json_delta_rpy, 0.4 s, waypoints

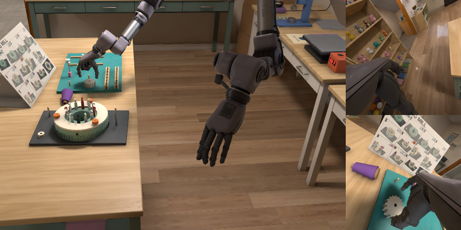R 229 -544 75, 0 0 -100, 42 -91 0, 47, tips 15 4 125, 24 88 126, 5 43 74, -11 40 66, -27 38 60. L 592 424 327, 0 0 -100, -100 0 0, 96, tips 15 12 123, 26 -105 124, 5 -106 125, -16 -106 122, -40 -102 103. Base. Camera 1295 816 947, -66 -51 -55, -62 78 3

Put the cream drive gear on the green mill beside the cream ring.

{"right": {"position": {"x": 0.0, "y": -0.1, "z": -32.0}, "thumb": {"thumb_x": 0.1, "thumb_y": 0.0, "thumb_z": 0.0}, "index": {"index_x": 0.1, "index_y": -0.3, "index_z": 0.0}, "middle": {"middle_x": 0.0, "middle_y": 0.1, "middle_z": -0.4}, "ring": {"ring_x": 0.0, "ring_y": 0.0, "ring_z": 0.1}, "little": {"little_x": 0.0, "little_y": 0.0, "little_z": -0.7}}, "left": {"position": {"x": 0.0, "y": 0.0, "z": 0.1}, "thumb": {"thumb_x": 0.0, "thumb_y": -0.1, "thumb_z": 0.0}, "index": {"index_x": 0.0, "index_y": 0.1, "index_z": 0.0}}}
